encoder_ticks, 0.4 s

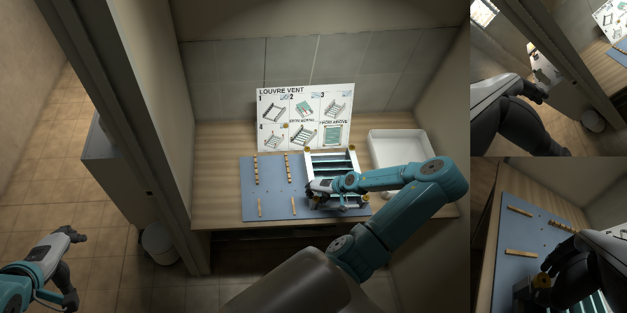R joints 36 117 -80 122 -29 1 115, 285 -491 97, 0 0 -100, 98 17 0, 28, tips 14 25 124, 21 67 125, 4 68 125. L joints 124 36 -48 79 95 -114 17, 434 217 599, 0 -1 -100, -82 57 0, 96, tips 15 12 123, 21 -106 124, 4 -106 125. Torso joints 316. Base. Camera 73 108 1216, 43 -38 -82, -71 -70 -4
2456,3374,1132,3434,1721,2055,3358,28,14,25,124,21,67,125,4,68,125,3463,2462,1506,2950,3129,745,2246,96,15,12,123,21,-106,124,4,-106,125,316,0,0,2048

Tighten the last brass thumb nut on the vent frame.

2437,3376,1145,3439,1702,2038,3393,6,16,38,122,21,60,124,4,65,124,3463,2463,1505,2949,3128,746,2245,96,15,12,123,21,-106,124,4,-106,125,316,0,0,2048
